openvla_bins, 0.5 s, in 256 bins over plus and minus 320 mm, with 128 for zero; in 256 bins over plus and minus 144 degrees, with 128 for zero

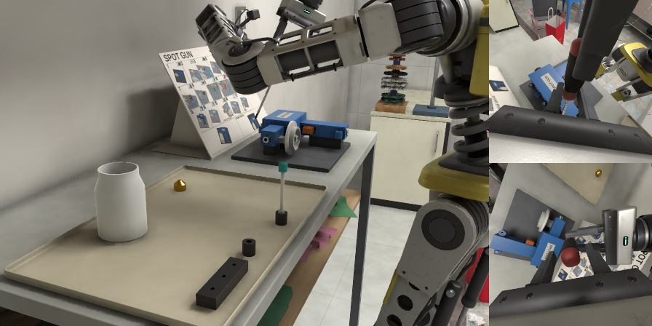R 104 -283 1242, -40 90 16, -86 -31 -40, 56. L 72 -224 1252, 72 55 42, 30 30 -90, 27. Base. Camera 391, 1 -95 -31

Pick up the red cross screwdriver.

123 138 130 128 128 128 131 128 128 128 128 128 128 49 128 128 128
